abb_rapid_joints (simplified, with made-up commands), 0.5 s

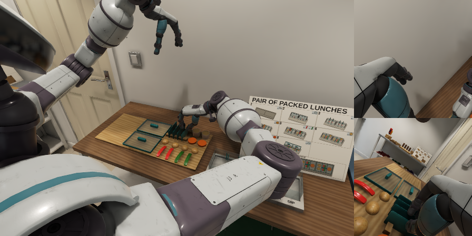R joints 92 18 -83 69 125 -58 -73, 725 165 77, -8 30 -95, -27 91 31, 10, tips 21 43 153, 29 73 155, 6 74 155. L joints 101 45 -43 106 62 -108 43, 719 240 488, 0 0 -100, -100 0 0, 119, tips 22 14 152, 30 -130 154, 6 -130 154. Torso joints 500. Base. Camera 88 -388 716, 59 57 -57, 66 -75 -6
T_ROB_R: MoveAbsJ [91.7,17.7,-83.3,69.5,125.0,-58.2,-73.3], v10, fine, tool0;
T_ROB_R: g_MoveTo 10.3;
T_ROB_R: Set_thumb [21.3,42.7,153.2];
T_ROB_R: Set_index [29.4,73.2,154.8];
T_ROB_R: Set_middle [5.6,73.6,155.0];
T_ROB_L: MoveAbsJ [100.9,44.5,-42.5,105.8,61.7,-107.6,43.2], v10, fine, tool0;
T_ROB_L: g_MoveTo 119.0;
T_ROB_L: Set_thumb [21.5,13.6,151.9];
T_ROB_L: Set_index [29.9,-129.6,153.6];
T_ROB_L: Set_middle [5.8,-130.1,154.5];
Set_torso [500.4];
Set_base [0.0,0.0,0.0];

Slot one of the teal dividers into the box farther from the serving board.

T_ROB_R: MoveAbsJ [90.4,17.2,-83.1,68.4,124.4,-58.1,-74.4], v40, fine, tool0;
T_ROB_R: g_MoveTo 9.5;
T_ROB_R: Set_thumb [21.3,43.7,153.2];
T_ROB_R: Set_index [29.4,71.6,154.8];
T_ROB_R: Set_middle [5.6,72.0,155.0];
T_ROB_L: MoveAbsJ [100.9,44.5,-42.5,105.7,61.7,-107.6,43.2], v10, fine, tool0;
Set_base [0.0,-0.2,0.0];
